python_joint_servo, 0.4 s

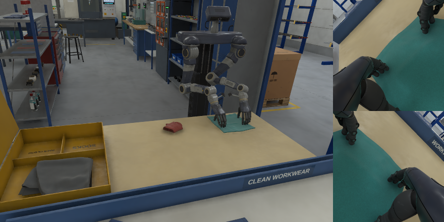R joints -20 0 5 100 -1 -62 4, 452 -93 16, 1 4 -100, 98 21 1, 94, tips 15 -8 124, 21 99 126, 4 105 125, -13 100 122, -27 97 106. L joints 90 -39 -73 100 -13 -57 -39, 451 86 16, 0 -3 -100, -98 20 -1, 95, tips 15 9 123, 21 -100 125, 4 -102 125, -13 -100 122, -28 -99 105. Torso joints 630. Base. Camera 1850 -949 809, -87 28 -41, 29 96 4
right.servo_j([-0.355, -0.002, 0.086, 1.745, -0.010, -1.083, 0.071])
right.gripper.move(0.094)
right.move_thumb(0.015, -0.008, 0.124)
right.move_index(0.021, 0.099, 0.126)
right.move_middle(0.004, 0.105, 0.125)
right.move_ring(-0.013, 0.100, 0.122)
right.move_little(-0.027, 0.097, 0.106)
left.servo_j([1.579, -0.677, -1.270, 1.741, -0.220, -0.993, -0.679])
left.gripper.move(0.095)
left.move_thumb(0.015, 0.009, 0.123)
left.move_index(0.021, -0.100, 0.125)
left.move_middle(0.004, -0.102, 0.125)
left.move_ring(-0.013, -0.100, 0.122)
left.move_little(-0.028, -0.099, 0.105)
torso.move(0.630)
base.move(0.000, 0.000, 0.000)

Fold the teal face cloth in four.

right.servo_j([-0.355, -0.003, 0.086, 1.740, -0.008, -1.081, 0.069])
right.gripper.move(0.067)
right.move_thumb(0.015, 0.015, 0.127)
right.move_index(0.020, 0.088, 0.127)
right.move_middle(0.004, 0.097, 0.125)
right.move_ring(-0.013, 0.096, 0.122)
right.move_little(-0.028, 0.097, 0.106)
left.servo_j([1.585, -0.675, -1.273, 1.735, -0.221, -0.994, -0.679])
left.gripper.move(0.091)
left.move_thumb(0.015, 0.002, 0.125)
left.move_index(0.021, -0.099, 0.125)
left.move_middle(0.004, -0.102, 0.126)
left.move_ring(-0.013, -0.096, 0.122)
left.move_little(-0.028, -0.097, 0.106)
